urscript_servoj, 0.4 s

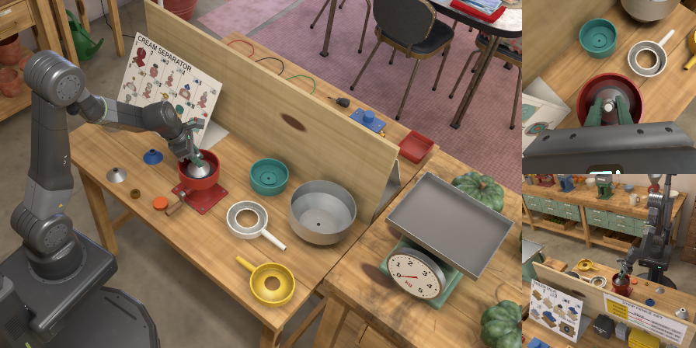R joints 6 28 107 -40 30 -103, 528 -168 168, 31 -36 -88, -76 -65 0, 24. Torso joints 423. Base. Camera -333 -876 1423, 56 31 -76, 55 -84 6
servoj([0.0965, 0.4885, 1.8700, -0.7043, 0.5264, -1.8023])
rq_move(200)
set_torso([0.423])
set_base([0.000, 0.000, 0.0000])

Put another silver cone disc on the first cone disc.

servoj([0.0979, 0.4892, 1.8700, -0.7036, 0.5257, -1.8041])
rq_move(169)
set_base([0.000, 0.000, 0.0006])
